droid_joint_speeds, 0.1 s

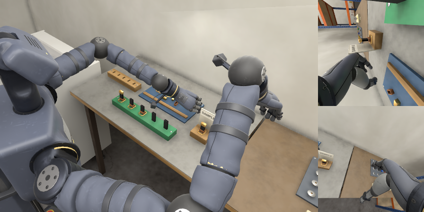R joints 118 54 -83 86 -95 90 -149, 579 -321 333, 0 0 -100, 100 0 0, 96, tips 15 -12 123, 21 106 124, 4 106 125, -13 107 122, -28 104 102. L joints 94 28 -108 89 45 -25 -5, 689 26 58, 76 9 -64, -12 99 0, 17, tips 15 -25 124, 15 -70 125, 7 -43 74, -10 -40 66, -22 -39 60. Torso joints 562. Base. Camera 98 -608 802, 39 64 -66, 87 -50 3

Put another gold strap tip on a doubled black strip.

[-0.01, -0.01, 0.00, -0.02, 0.00, -0.01, -0.01, 0.00, 0.000, 0.000, 0.000, 0.000, 0.000, 0.000, 0.000, 0.000, 0.000, 0.000, 0.000, 0.000, 0.000, 0.000, 0.000, 0.00, -0.01, -0.01, -0.03, 0.02, 0.02, -0.01, 0.82, 0.000, 0.000, 0.000, 0.000, 0.000, 0.000, 0.000, 0.000, 0.000, 0.000, 0.000, 0.000, 0.000, 0.000, 0.000, 0.000, -0.007, 0.000, -0.05]
